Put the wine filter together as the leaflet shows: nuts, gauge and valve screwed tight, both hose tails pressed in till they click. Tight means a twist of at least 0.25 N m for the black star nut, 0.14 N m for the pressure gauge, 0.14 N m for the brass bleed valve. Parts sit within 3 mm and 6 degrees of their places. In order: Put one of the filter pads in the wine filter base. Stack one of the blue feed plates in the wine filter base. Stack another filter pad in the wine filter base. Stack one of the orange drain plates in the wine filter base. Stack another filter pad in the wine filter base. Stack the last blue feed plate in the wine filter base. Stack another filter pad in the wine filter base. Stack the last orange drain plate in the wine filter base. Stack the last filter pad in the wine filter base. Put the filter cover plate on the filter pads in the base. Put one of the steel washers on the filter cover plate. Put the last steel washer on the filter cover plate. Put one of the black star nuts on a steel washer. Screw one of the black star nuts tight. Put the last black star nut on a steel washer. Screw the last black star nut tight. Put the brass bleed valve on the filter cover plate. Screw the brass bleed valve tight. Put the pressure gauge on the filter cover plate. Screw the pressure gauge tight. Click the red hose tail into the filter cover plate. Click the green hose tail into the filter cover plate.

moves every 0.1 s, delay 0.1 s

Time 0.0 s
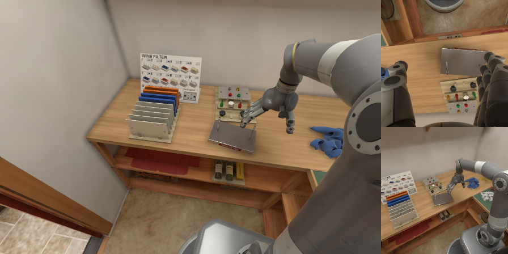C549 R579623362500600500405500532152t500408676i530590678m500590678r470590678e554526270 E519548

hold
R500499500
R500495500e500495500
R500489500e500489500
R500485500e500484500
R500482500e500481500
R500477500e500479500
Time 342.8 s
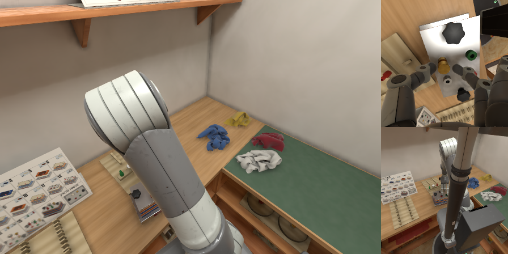C541 R459675361503599489532489406034t500470676i530616665m500527678r470615665e477537300 E465541

Ri500505496
Ri500505495r500505496
R500497500t500493500i500505496m500506500r500505496
R500491500i500505496r500505496
R500483500500497500500r500504497
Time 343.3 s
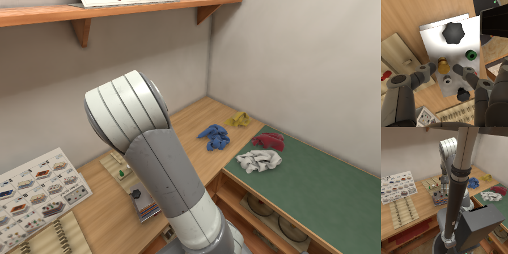C541 R459674361504599489532489406036t500469676i530620661m500529678r470621660e477537300 E465541

R500476501500492500500i500503497
R498474502499484500500
R494476504499474501500
R490479506500468501500
R488483507500467501500
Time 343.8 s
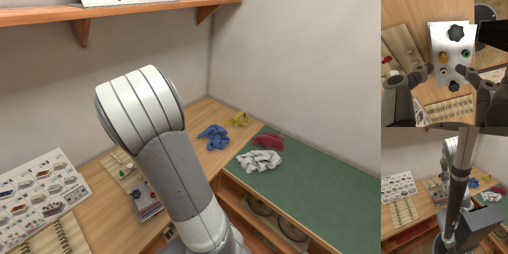C541 R457662362505599490555489417047t500464676i530625657m500534678r470624658e484533296 E465541

R485486509499467501500
R482489511499467501500
R479492512499467501500
R477494513500467502500
R476497514500467502500
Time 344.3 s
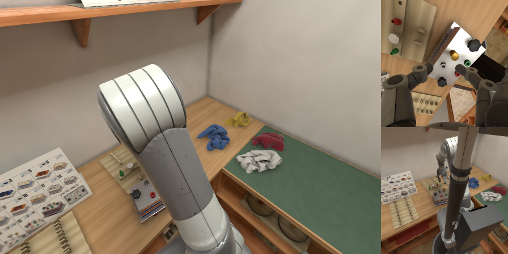C541 R448654368508599494594490467047t500464676i530625657m500534678r470624658e483534298 E465541

R476500516500466502500
R475503516500466502500
R474506516500467502500
R474508515500467502500
R474511515500467502500
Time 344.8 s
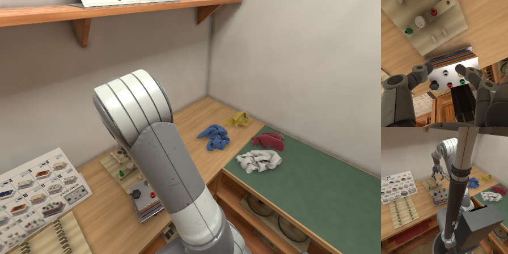C541 R434655376508600498595493532047t500464676i530625657m500534678r470624658e477539305 E465541

R475513516500467502500
R476516515500467502500
R477518514500467502500
R479520513500467502500
R482523511500467502500
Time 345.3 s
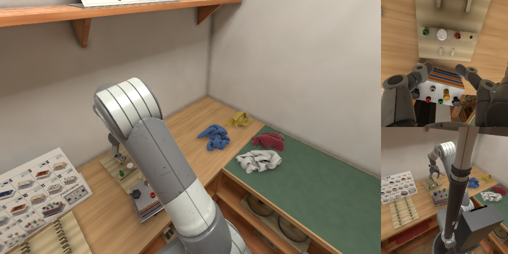C541 R420663385505600501556496583047t500464676i530625657m500534678r470624658e470547315 E465541

R485525510500467502500
R487527509500467503500
R490529506500468503500
R495530504500475502500
R498531502500486501500
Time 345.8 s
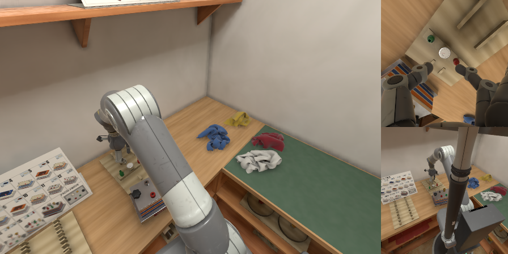C541 R412677390501600502495498600047t500464676i530625657m500534678r470624658e467556326 E465541

R500524500501494501500
R500511499
R500501499500500500500
hold
hold
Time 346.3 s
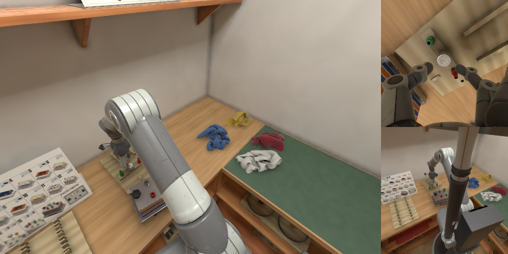C541 R411687390500600502481497598047t500464676i530625657m500534678r470624658e466560330 E465541

R501510500500486500500
R501519500500473500500
R501522501500481500500
R500519500
R500513499
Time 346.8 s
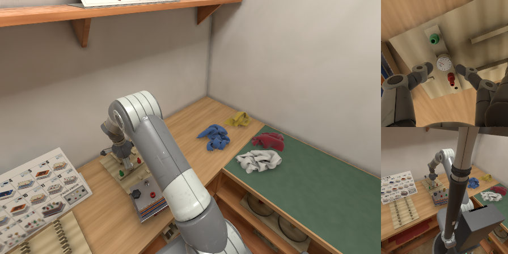C541 R411694390499600502457498590047t500464676i530625657m500534678r470624658e466563333 E465541

R500508500500500501500
R500505501
hold
R500500500
hold
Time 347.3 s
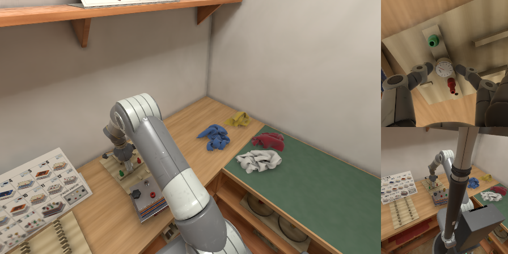C541 R411698390499600502456498590047t500464676i530625657m500534678r470624658e466566335 E465541

hold
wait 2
Rt500508500m500495500
Rt500510500
Rt500504500m500495500
Rt500499500m500495500
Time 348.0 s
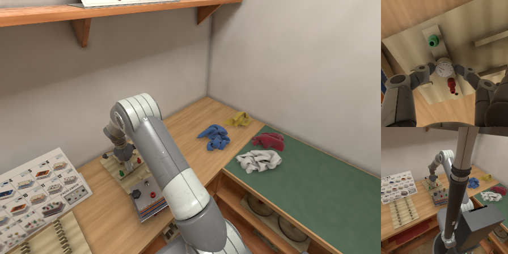C541 R411698390498600502456498590038t500469676i530625657m500530678r470624658e466566335 E465541

Rt500503499i500499501m500494498
Rt500512497i500494505m500484495r500498502
Rt500520494i500493506m500475491r500494505
Rt500521493i500492506m500472489r500490508
R500499500t500521493i500492506m500471489r500491507
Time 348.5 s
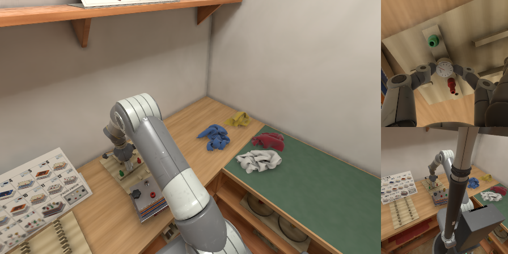C541 R411698390499600502456498590032t500471675i530619661m500527677r470620661e466566335 E465541

R500496500i500492506r500492506
R500493500i500492505r500492505
R500491499i500492505r500492505
R500488500i500492505r500493504
R500485500i500492505r500493504e506492498
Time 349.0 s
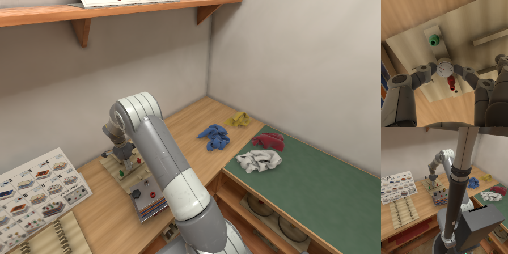C541 R411695390498600502456498590032t500472675i530607670m500527677r470607671e466564334 E465541

R501477500500498500500i500492505r500494503e509488496
R502467499500493499500i500493504r500494503e511484491
R504459495500483499500
R508455491500471499500i500498501r500496502
R514455486500464499500
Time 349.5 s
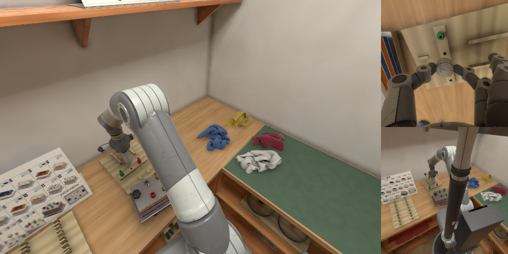C541 R412681389499600502444497583032t500472675i530598675m500527677r470599675e472556331 E465541

R517457482500461499500
R520461479500461499500i500499500r500498501
R523465476499461499500
R525469474499461499500
R526473473499461499500i500498500r500499500
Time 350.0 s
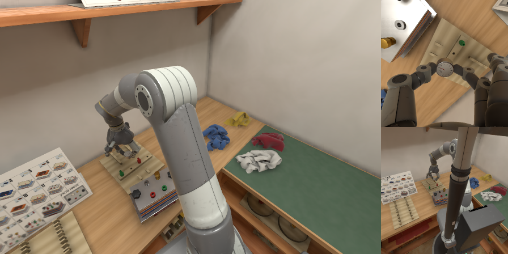C541 R423656378497600502402497517032t500472675i530596676m500527677r470596676e488541320 E465541

R526478473499461498500
R526484473499461498500
R525489473498461499500
R523494475498461499500
R521500478499461499500
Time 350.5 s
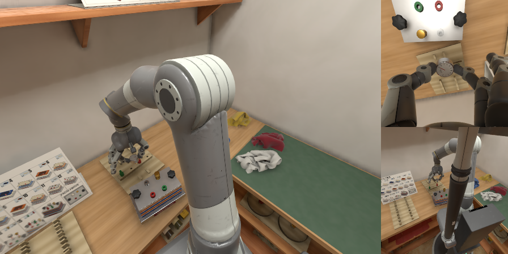C541 R437647363498600500417498445032t500472675i530594676m500527677r470595676e502531305 E465541

R519506480499461499500
R515513484498461499500
R511519488499461500500
R508524492499467500500
R504526496499477500500
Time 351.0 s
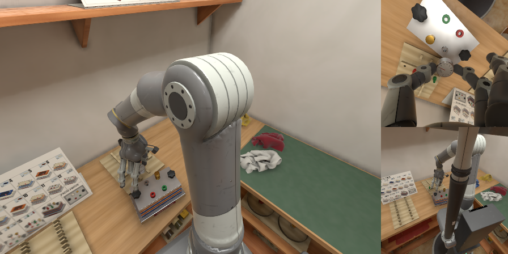C541 R446653354499600498477498403032t500472675i530594676m500527677r470595676e506529298 E465541

R501521498500487500500
R500510500500495500500
hold
hold
hold
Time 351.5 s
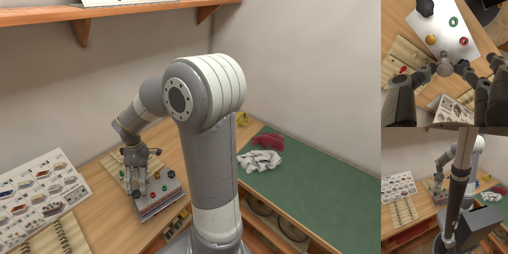C541 R446660353500600497494497400032t500472675i530594676m500527677r470595676e505531304 E465541

R501509500
R501518500
R501519500
R500515501
R500510500
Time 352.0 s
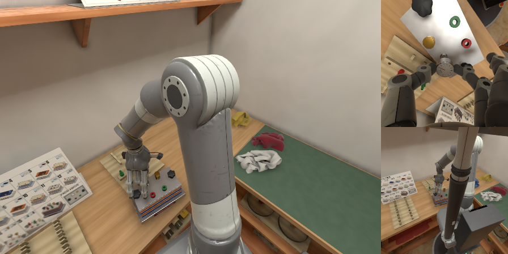C541 R447667353500600497494497400032t500472675i530594676m500527677r470595676e504532308 E465541

R500506500
R500504500
R500503499
R500503499
R500503500
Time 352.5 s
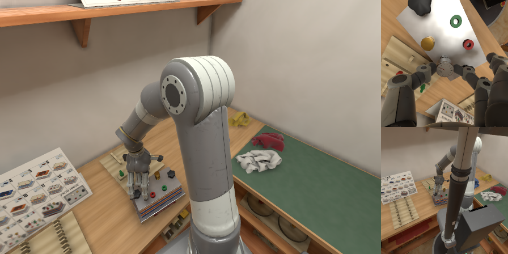C541 R446670353500600497494497400032t500472675i530594676m500527677r470595676e503533311 E465541

R501504500
R501504500
R500503500
hold
hold
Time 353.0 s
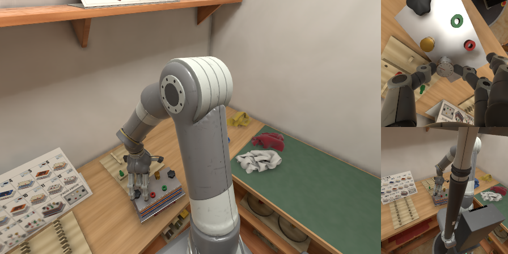C541 R446672353500600497494497400032t500472675i530594676m500527677r470595676e503534312 E465541

R500500499500523500500
R501500499500546500500
R501500499500552500500
R501500499500552500500
R500500499500551500500
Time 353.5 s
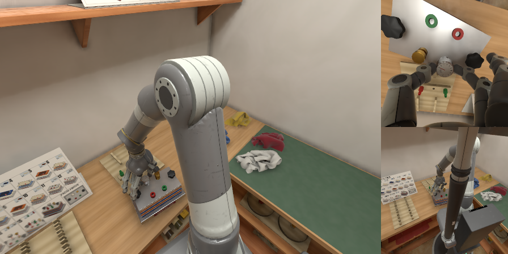C541 R447672353498600498435497424032t500472675i530594676m500527677r470595676e501533309 E465541

R500500499500549500500
R500500499500548500500
R500500499500549500500
R500500499500549500500
R500500500500548500500
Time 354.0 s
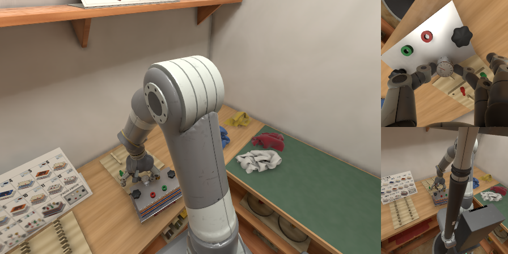C541 R447672353498600500401497510032t500472675i530594676m500528677r470595676e498532305 E465541

R500500500500548500500
R500500500500549500500
R500500500500549500500
R500500500500549500500
R500500500500548500500
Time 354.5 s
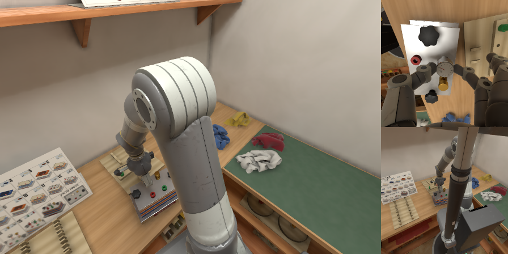C541 R446672353499600502450498587032t500472675i530594676m500528677r470595676e494532302 E465541

R500500500500548500500
R500500500500549500500
R501500500500549500500
R500500500500549500500
R500500500500550500500
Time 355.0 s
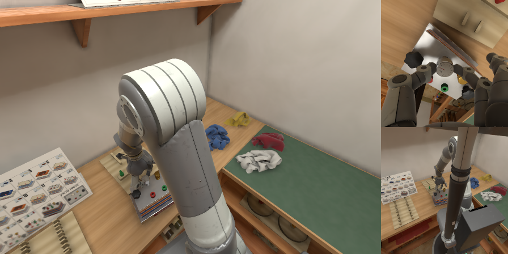C541 R446672353501600502542498591032t500472675i530594676m500527677r470595676e491532299 E465541

R500500500500551500500
R501500500500551500500
R501500500500551500500
R501500500500552500500
R501500500500553500500
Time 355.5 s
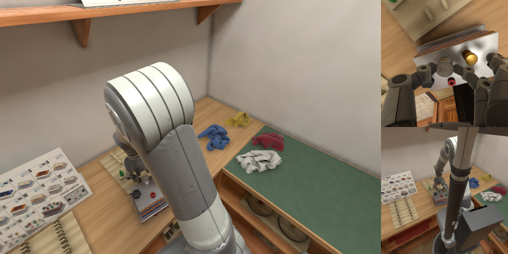C541 R446672353502600500599498514032t500472675i530594676m500527677r470595676e487533297 E465541

R501500500500553500500
R501500500500554499500
R501500500500555499500e494501497
R501500500500546500500
R501500499500524500500
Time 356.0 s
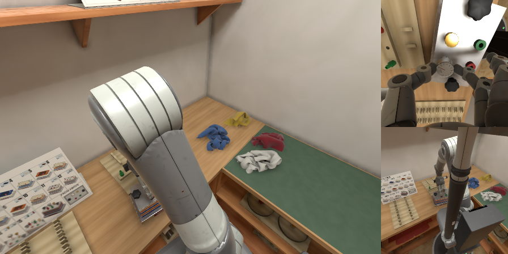C541 R446673353502600498563497422032t500472675i530594676m500527677r470595676e482534295 E465541

hold
R500500499500500500500
hold
Rt500512496m500482494
Rt500502499m500497499
Rt500499500m500501500
Rt500498500m500502500
Rt500497500m500503500
Rt500495500i500506498m500505500r500505497
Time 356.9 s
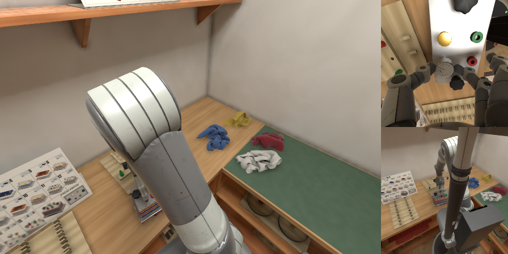C541 R446672353501600498552497415036t500470676i530594676m500529678r470595676e482534294 E465541

Rt500494500i500518491m500504500r500516491
Ri500520489r500520488
Rt500498500i500518488r500519488
Ri500514490r500515490
R500499500500491499500i500510492
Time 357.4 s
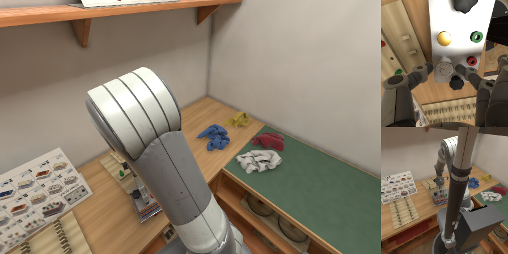C541 R446673353501600498553497415047t500464676i530614665m500534678r470614665e482534295 E465541

R501497500499470499500r500505495
R501496500498452499500r500502498
R500498500499445499500r500502498
R499499500500445499500i500501499
R500500500500446500500
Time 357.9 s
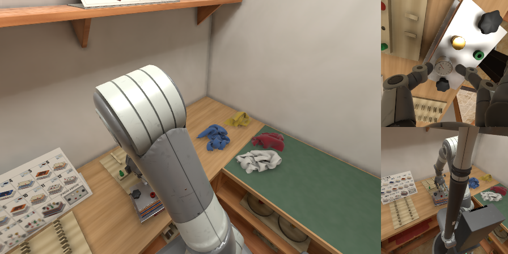C541 R447672353505600498593495464047t500464676i530624658m500534678r470624657e484533296 E465541

R500500500500446500500
R501500500500447500500
R500500500500448500500
R500500500500449500500
R500499500500450500500
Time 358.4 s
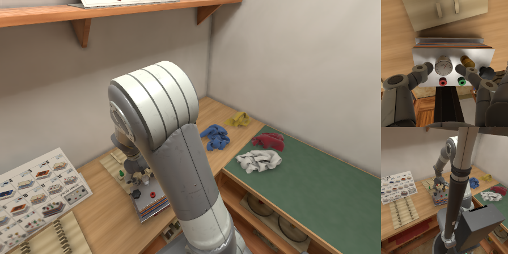C541 R447672353504600504578495562047t500464676i530625657m500534678r470624657e488532297 E465541

R500500499500451500500
R500500500500452500500
R500500500500453500500
R500500501500454500500
R501500500499455500500
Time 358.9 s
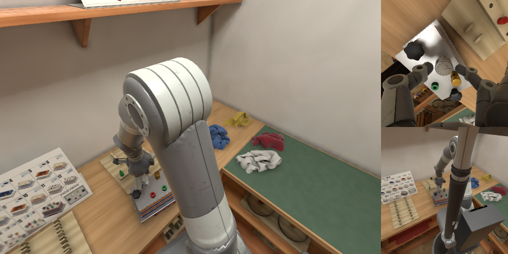C541 R446672353500600506503494600047t500464676i530625657m500534678r470624657e493531299 E465541

R501500500499455500500
R500500500500455500500
R500500500500455500500
R500500500500454500500
R500500500500454500500
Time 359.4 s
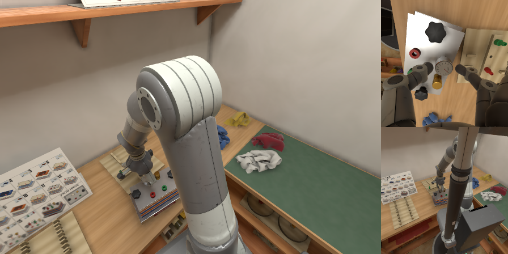C541 R446672353496600503419495559047t500464676i530625657m500534678r470624657e497531301 E465541

R500500500500455500500
R500500500500455500500
R500501500500453500500
R500503500500454500500
R500503500500469500500
